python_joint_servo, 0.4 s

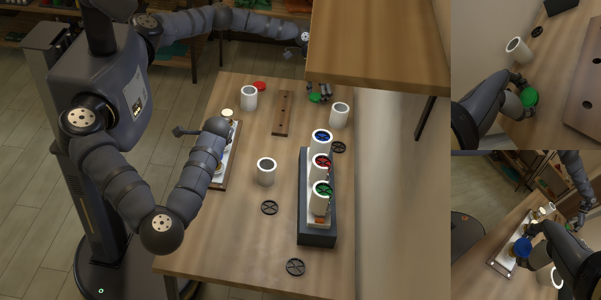R joints 77 40 -82 126 93 -59 -18, 345 -14 101, 0 2 -100, -17 98 2, 45, tips 15 17 124, 24 77 126, 6 77 125, -10 43 56, -22 42 51. L joints 70 58 -77 59 113 -54 -52, 628 435 16, 2 -1 -100, -77 64 -2, 45, tips 15 -17 124, 24 -78 125, 6 -77 125, -10 -40 63, -21 -39 56. Torso joints 674. Base. Camera 572 -934 1075, -14 69 -71, 98 21 0
right.servo_j([1.344, 0.705, -1.428, 2.197, 1.620, -1.030, -0.315])
right.gripper.move(0.045)
right.move_thumb(0.015, 0.017, 0.124)
right.move_index(0.024, 0.077, 0.126)
right.move_middle(0.006, 0.077, 0.125)
right.move_ring(-0.010, 0.043, 0.056)
right.move_little(-0.022, 0.042, 0.051)
left.servo_j([1.214, 1.017, -1.346, 1.027, 1.969, -0.934, -0.912])
left.gripper.move(0.045)
left.move_thumb(0.015, -0.017, 0.124)
left.move_index(0.024, -0.078, 0.125)
left.move_middle(0.006, -0.077, 0.125)
left.move_ring(-0.010, -0.040, 0.063)
left.move_little(-0.021, -0.039, 0.056)
torso.move(0.674)
base.move(0.000, 0.000, 0.000)

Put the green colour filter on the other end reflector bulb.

right.servo_j([1.344, 0.704, -1.428, 2.197, 1.619, -1.032, -0.313])
right.gripper.move(0.043)
right.move_thumb(0.015, 0.016, 0.124)
right.move_index(0.024, 0.078, 0.126)
right.move_middle(0.006, 0.078, 0.125)
right.move_little(-0.021, 0.041, 0.051)
left.servo_j([1.238, 1.034, -1.341, 1.056, 1.955, -0.960, -0.889])
left.gripper.move(0.030)
left.move_thumb(0.016, -0.031, 0.122)
left.move_index(0.024, -0.069, 0.124)
left.move_middle(0.006, -0.070, 0.124)
left.move_ring(-0.010, -0.040, 0.059)
left.move_little(-0.020, -0.041, 0.054)
